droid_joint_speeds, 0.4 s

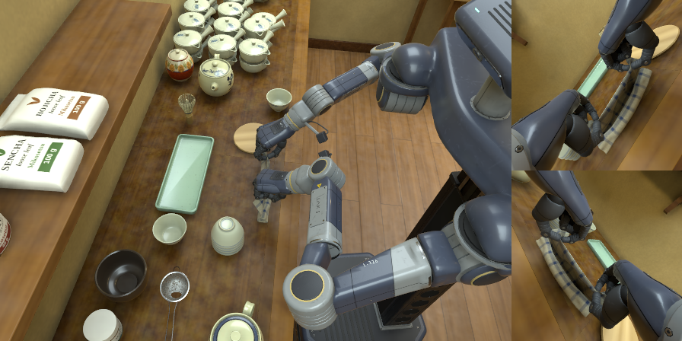R joints 102 67 -113 128 40 -40 20, 399 -253 53, 23 2 -97, 92 33 22, 0, tips 18 37 106, 19 51 108, 7 45 63, -10 43 56, -22 42 51. L joints 3 74 -100 104 23 -78 75, 412 -114 57, 23 2 -97, -82 54 -18, 0, tips 18 -39 106, 19 -52 107, 7 -45 63, -10 -43 56, -22 -42 51. Torso joints 581. Base. Camera 508 486 952, -7 -61 -79, -100 8 3

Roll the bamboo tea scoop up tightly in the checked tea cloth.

[0.20, 0.41, -0.81, 0.16, -1.52, 0.61, 1.28, 1.00, 0.000, 0.000, 0.000, 0.000, 0.000, 0.000, 0.000, 0.000, 0.000, 0.000, 0.000, 0.000, 0.000, 0.000, 0.000, -0.13, -0.19, -0.30, 0.21, -0.48, -0.31, 0.37, 1.00, 0.000, 0.000, 0.000, 0.000, 0.000, 0.000, 0.000, 0.000, 0.000, 0.000, 0.000, 0.000, 0.000, 0.000, 0.000, 0.000, 0.000, 0.000, 0.000]
